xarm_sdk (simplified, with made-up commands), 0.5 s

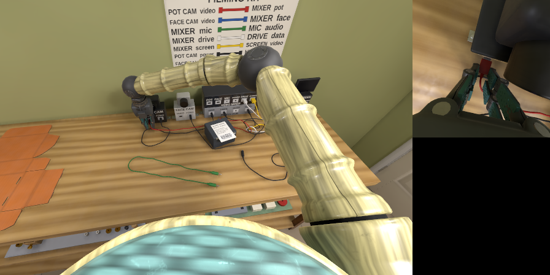R 739 327 46, 15 2 -99, 20 -98 1, 20. Base. Head 3 48. Camera 129 4 635, 67 3 -75, 5 -100 0
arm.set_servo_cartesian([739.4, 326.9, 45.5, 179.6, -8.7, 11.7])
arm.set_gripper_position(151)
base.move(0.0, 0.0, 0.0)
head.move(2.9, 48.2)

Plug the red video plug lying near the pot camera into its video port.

arm.set_servo_cartesian([743.1, 327.8, 43.6, 179.8, -10.7, 11.7])
arm.set_gripper_position(3)
